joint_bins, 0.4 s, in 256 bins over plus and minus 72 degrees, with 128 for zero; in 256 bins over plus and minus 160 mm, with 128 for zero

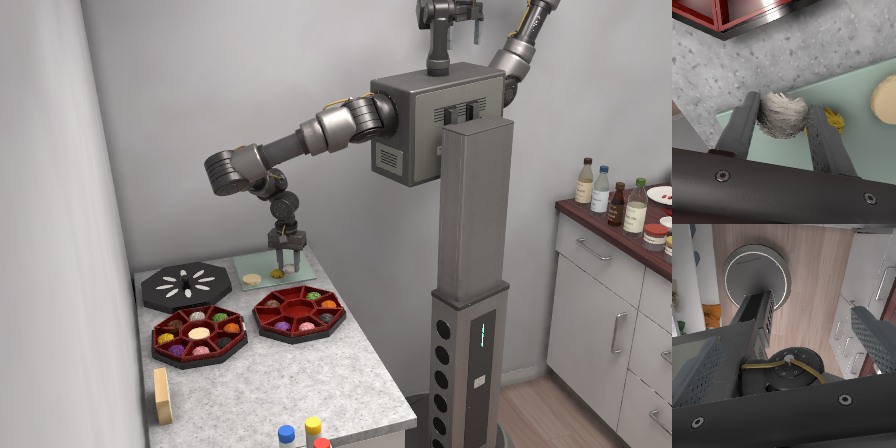R joints 8 144 55 128 -76 77 166, 231 -274 1537, 0 0 -100, 0 -100 0, 110. L joints 55 64 -98 122 -62 -34 90, 295 378 926, 0 0 -100, 78 63 0, 41. Torso joints 938. Base. Camera -1351 1306 1936, 75 -51 -42, -57 -82 -3

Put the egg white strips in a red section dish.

128 128 127 128 128 127 127 255 111 152 125 135 156 123 76 86 128 128 128 128
